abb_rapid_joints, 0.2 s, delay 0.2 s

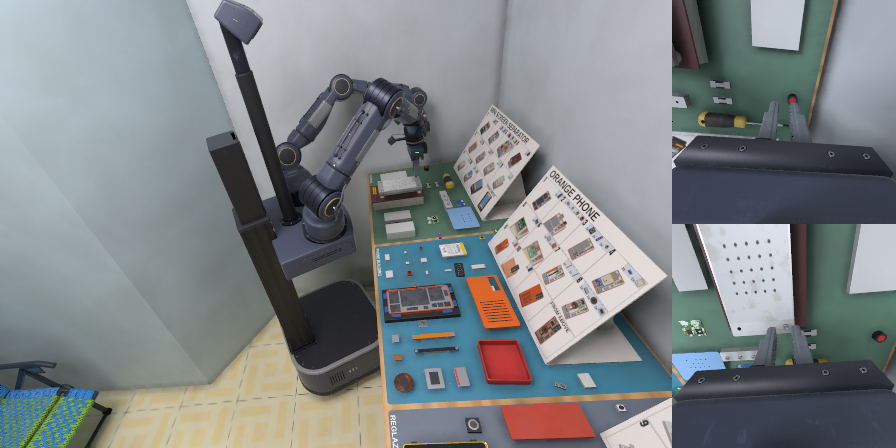R joints -16 48 10 84 -31 61 66, 510 -37 106, 0 -2 -100, 41 91 -2, 19. L joints -12 57 1 56 -21 72 -5, 620 104 122, 0 0 -100, 42 91 0, 14. Torso joints 498. Base. Camera -142 -1081 766, 21 79 -57, 91 -37 -19
T_ROB_R: MoveAbsJ [-16.2,48.4,10.0,83.6,-30.9,61.2,66.1], vmax, fine, tool0;
T_ROB_R: g_MoveTo 18.8;
T_ROB_L: MoveAbsJ [-12.3,57.4,0.5,55.9,-20.9,72.3,-4.7], vmax, fine, tool0;
T_ROB_L: g_MoveTo 13.6;
Set_torso [497.9];
Set_base [0.0,0.0,0.0];

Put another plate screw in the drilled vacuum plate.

T_ROB_R: MoveAbsJ [-8.5,46.4,9.6,79.2,-29.8,64.2,55.5], vmax, fine, tool0;
